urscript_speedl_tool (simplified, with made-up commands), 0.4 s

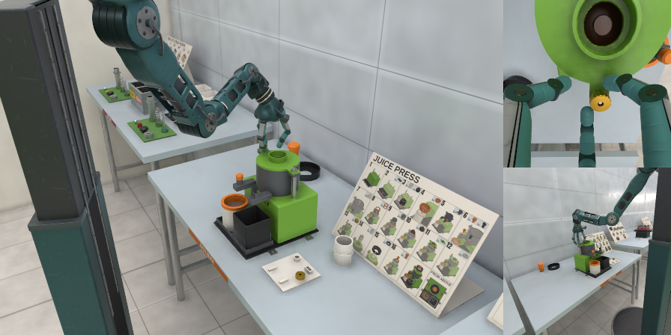R 45 594 1296, -1 100 0, -100 -1 0, 45, tips 0 -31 153, 27 16 153, -26 15 152. Base. Camera 860, -1 46 89, 100 2 0

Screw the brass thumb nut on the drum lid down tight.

speedl(in_tool([-0.002, 0.038, 0.000, 0.00, 0.01, -0.78]), a=5)
rq_move(176)
set_thumb([0.000, 0.000, 0.000])
set_index([0.000, 0.000, 0.000])
set_middle([-0.003, 0.004, 0.001])
set_base([0.000, 0.000, 0.000])
